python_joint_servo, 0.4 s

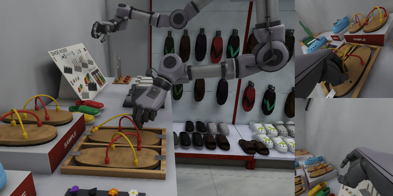R joints 45 -7 59 64 -72 -33, 665 21 314, -11 73 -68, 70 54 47, 11, tips 15 28 124, 22 65 125, 5 43 74, -11 40 66, -27 38 59. L joints -19 2 100 -36 -61 87, 354 370 62, 21 -3 -98, -34 -94 -4, 3, tips 16 -38 124, 21 -57 125, 5 -56 125, -12 -43 56, -28 -40 51. Torso joints 619. Base. Camera 164 1001 390, 24 -91 -34, -97 -25 0
right.servo_j([0.782, -0.116, 1.030, 1.116, -1.250, -0.581])
right.gripper.move(0.011)
right.move_thumb(0.015, 0.028, 0.124)
right.move_index(0.022, 0.065, 0.125)
right.move_middle(0.005, 0.043, 0.074)
right.move_ring(-0.011, 0.040, 0.066)
right.move_little(-0.027, 0.038, 0.059)
left.servo_j([-0.329, 0.037, 1.742, -0.630, -1.068, 1.518])
left.gripper.move(0.003)
left.move_thumb(0.016, -0.038, 0.124)
left.move_index(0.021, -0.057, 0.125)
left.move_middle(0.005, -0.056, 0.125)
left.move_ring(-0.012, -0.043, 0.056)
left.move_little(-0.028, -0.040, 0.051)
torso.move(0.619)
base.move(0.000, 0.000, 0.000)

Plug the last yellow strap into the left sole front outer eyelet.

right.servo_j([0.783, -0.116, 1.028, 1.115, -1.251, -0.579])
right.move_thumb(0.015, 0.029, 0.124)
right.move_middle(0.005, 0.044, 0.073)
left.servo_j([-0.328, 0.034, 1.739, -0.634, -1.069, 1.519])
left.gripper.move(0.000)
left.move_thumb(0.018, -0.056, 0.117)
left.move_index(0.020, -0.048, 0.122)
left.move_middle(0.005, -0.048, 0.121)
left.move_little(-0.027, -0.040, 0.051)
